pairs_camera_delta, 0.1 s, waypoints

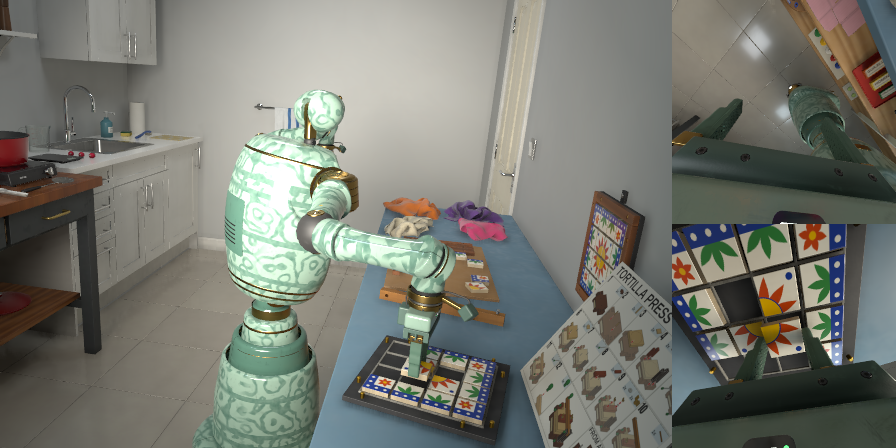R 156 266 1025, -7 96 27, -37 23 -90, 49. L -49 -155 2080, -7 96 27, 44 27 -86, 110. Base. Camera 569, 7 -96 -26

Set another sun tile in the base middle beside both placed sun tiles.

R: position x=-2 y=+2 z=-4 rotation rx=-0.6 ry=+0.9 rz=+0.5 grip=-10 | L: position x=+0 y=+0 z=+0 rotation rx=-0.1 ry=+0.0 rz=+0.1 | base forward=+0 left=+1 turn_left=+0.0
